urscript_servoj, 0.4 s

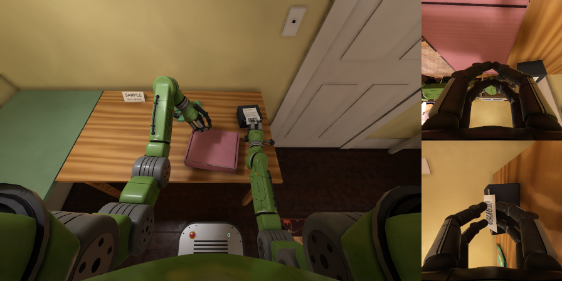R joints 0 -14 16 87 138 14 36, 635 -231 75, 97 -13 -18, -18 3 -98, 14, tips 18 -15 147, 18 15 146, -18 16 147, -18 -15 146. L joints -4 17 38 58 97 -146 -112, 560 21 146, -9 -57 -82, 99 -16 0, 0, tips 18 7 146, 18 -6 146, -18 -7 146, -18 6 146. Torso joints 706. Base. Head 0 57. Camera 103 0 739, 54 0 -84, 0 -100 0
servoj([-0.0005, -0.2388, 0.2871, 1.5099, 2.4056, 0.2521, 0.6278]) # right
rq_move(228) # right
set_thumb([0.018, -0.015, 0.147]) # right
set_index([0.018, 0.015, 0.146]) # right
set_middle([-0.018, 0.016, 0.147]) # right
set_ring([-0.018, -0.015, 0.146]) # right
servoj([-0.0664, 0.2966, 0.6647, 1.0199, 1.6904, -2.5508, -1.9521]) # left
rq_move(255) # left
set_thumb([0.018, 0.007, 0.146]) # left
set_index([0.018, -0.006, 0.146]) # left
set_middle([-0.018, -0.007, 0.146]) # left
set_ring([-0.018, 0.006, 0.146]) # left
set_torso([0.706])
set_base([0.000, 0.000, 0.0000])
set_head([0.0003, 0.9985])

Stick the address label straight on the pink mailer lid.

servoj([-0.0002, -0.2523, 0.2841, 1.5245, 2.3984, 0.2496, 0.6366]) # right
rq_move(227) # right
set_index([0.018, 0.015, 0.147]) # right
set_middle([-0.018, 0.015, 0.147]) # right
set_ring([-0.018, -0.016, 0.147]) # right
set_thumb([0.018, 0.005, 0.145]) # left
set_index([0.018, -0.001, 0.145]) # left
set_middle([-0.018, -0.003, 0.144]) # left
set_ring([-0.018, 0.001, 0.145]) # left
set_base([0.000, 0.000, -0.0002])
set_head([0.0016, 0.9984])
